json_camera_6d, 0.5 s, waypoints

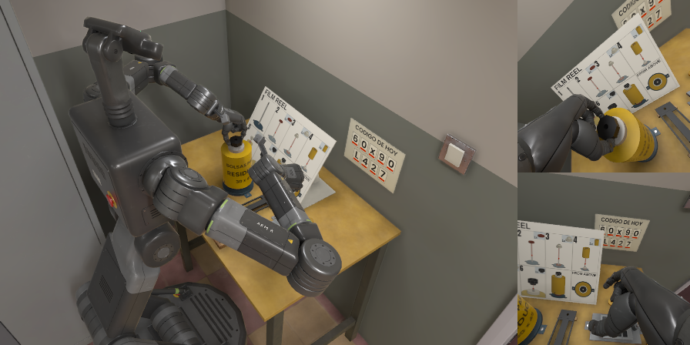R 78 25 1284, -17 33 93, 94 -22 25, 44, tips 15 7 125, 15 87 126, 7 43 74, -10 40 66, -21 39 59. L -84 -115 1426, 0 74 67, -80 41 -44, 22, tips 15 -22 124, 15 -76 125, 6 -44 67, -10 -40 59, -21 -40 53. Base. Camera 1097, 0 -74 -67
{"right": {"position": [0.078, 0.025, 1.284], "rotation": [-0.285, -0.919, 0.274, 0.943, -0.217, 0.253], "gripper": 0.044, "thumb": [0.015, 0.007, 0.125], "index": [0.015, 0.087, 0.126], "middle": [0.007, 0.043, 0.074], "ring": [-0.010, 0.040, 0.066], "little": [-0.021, 0.039, 0.059]}, "left": {"position": [-0.084, -0.115, 1.426], "rotation": [0.601, 0.539, -0.590, -0.799, 0.405, -0.444], "gripper": 0.022, "thumb": [0.015, -0.022, 0.124], "index": [0.015, -0.076, 0.125], "middle": [0.006, -0.044, 0.067], "ring": [-0.010, -0.040, 0.059], "little": [-0.021, -0.040, 0.053]}, "base": [0.000, 0.000, 0.000]}

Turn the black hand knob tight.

{"right": {"position": [0.078, 0.025, 1.285], "rotation": [-0.285, -0.919, 0.274, 0.943, -0.217, 0.252], "gripper": 0.044, "thumb": [0.015, 0.007, 0.125], "index": [0.015, 0.087, 0.126], "middle": [0.007, 0.043, 0.074], "ring": [-0.010, 0.040, 0.065], "little": [-0.022, 0.039, 0.059]}, "left": {"position": [-0.080, -0.117, 1.428], "rotation": [-0.199, 0.658, -0.726, -0.980, -0.131, 0.150], "gripper": 0.007, "thumb": [0.017, -0.048, 0.117], "index": [0.017, -0.055, 0.121], "middle": [0.006, -0.045, 0.063], "ring": [-0.010, -0.041, 0.057], "little": [-0.021, -0.041, 0.051]}, "base": [0.000, 0.000, 0.001]}
